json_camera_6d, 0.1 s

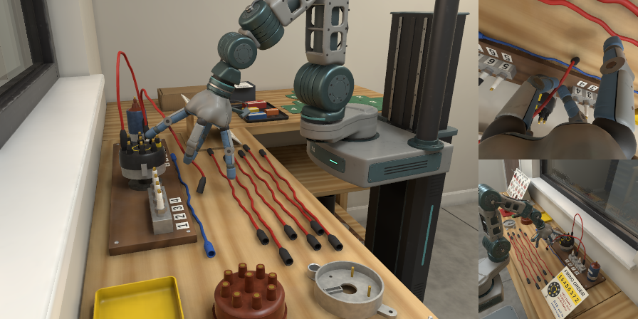R -114 -10 956, -42 87 26, -14 22 -96, 3, tips 0 -11 160, 106 0 152, 0 11 160, -107 0 151. Base. Camera 1283, -2 -93 -36
{"arm": {"position": [-0.114, -0.010, 0.956], "rotation": [0.897, 0.441, -0.035, -0.145, 0.219, -0.965], "gripper": 0.003, "thumb": [0.000, -0.011, 0.160], "index": [0.106, 0.000, 0.152], "middle": [0.000, 0.011, 0.160], "ring": [-0.107, 0.000, 0.151]}, "base": [0.000, 0.000, 0.000]}

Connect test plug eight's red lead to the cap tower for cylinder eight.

{"arm": {"position": [-0.113, -0.008, 0.957], "rotation": [0.899, 0.437, -0.035, -0.145, 0.221, -0.964], "gripper": 0.012, "thumb": [0.000, -0.019, 0.157], "index": [0.119, 0.000, 0.143], "middle": [0.000, 0.018, 0.157], "ring": [-0.118, 0.000, 0.143]}, "base": [0.000, 0.000, 0.000]}
